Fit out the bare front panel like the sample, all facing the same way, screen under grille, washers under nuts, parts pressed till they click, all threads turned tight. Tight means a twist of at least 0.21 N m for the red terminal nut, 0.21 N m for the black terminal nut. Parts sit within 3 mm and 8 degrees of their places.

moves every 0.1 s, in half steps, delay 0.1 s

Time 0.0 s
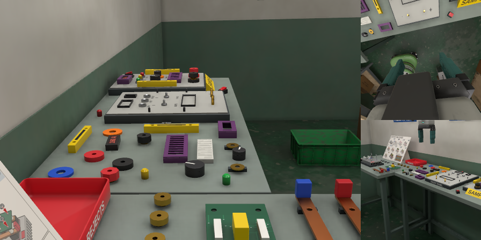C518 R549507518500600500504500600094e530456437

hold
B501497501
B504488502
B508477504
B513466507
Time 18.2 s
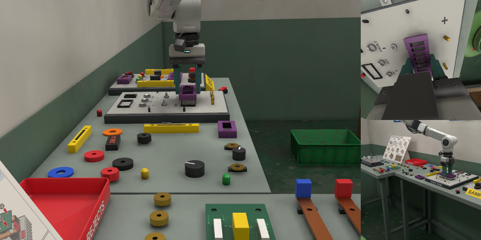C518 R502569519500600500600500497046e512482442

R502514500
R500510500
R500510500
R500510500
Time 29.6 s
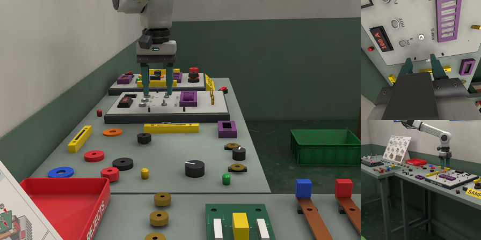C518 R491564491499600501600501497049e517473419

R614502422498502498500
R612506424
R605518429
R593530438500502498500
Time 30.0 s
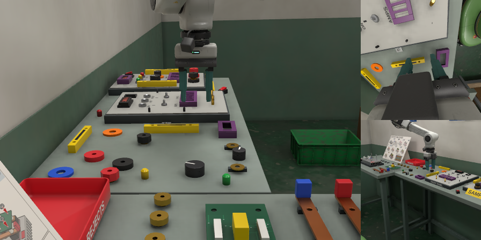C518 R515566475499600500600501496049e529472401

R565536458
R536534476
R515522491
hold
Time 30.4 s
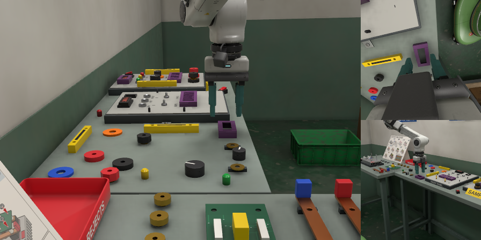C518 R524572469500600500600500495049e535475397

R500502500
hold
hold
hold
R498514498
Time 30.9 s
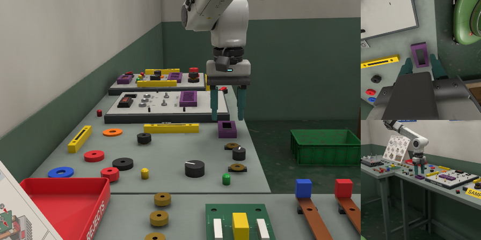C518 R524572469500600500600500495049e535475397

R498528498
R500532500
R500526502
R500518500
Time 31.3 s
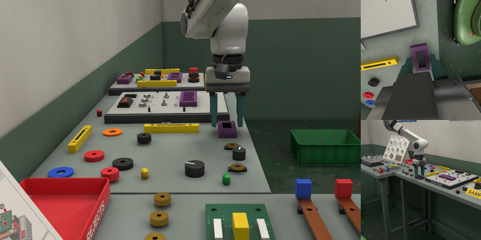C518 R524578469500600500600500495049e536478398

R500508500
R500502500
hold
R500500500500500500460
R500500500500500500460
R500500500500500500460
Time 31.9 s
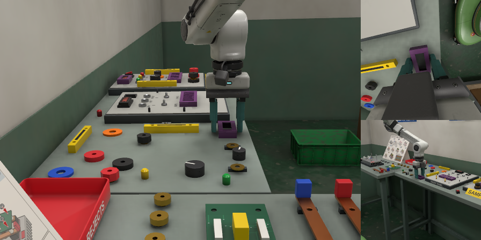C518 R524580469500600500600500495049e536479399

hold
R502500500500500500460
R502500500500500500490
R500500500500500500490
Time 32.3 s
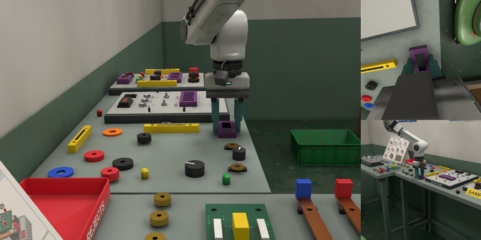C518 R524580469500600500600500495040e536479399

R500500500500500500490
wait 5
R492490505
R477474516e477486512
R445450538e456476529
R414436558500498500500e441472546
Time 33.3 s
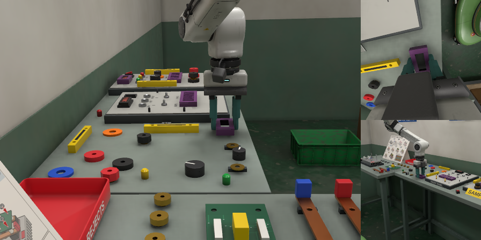C518 R518574473500600500600500495040e531476401

R393444573
R382464580
R378482584
R378494584
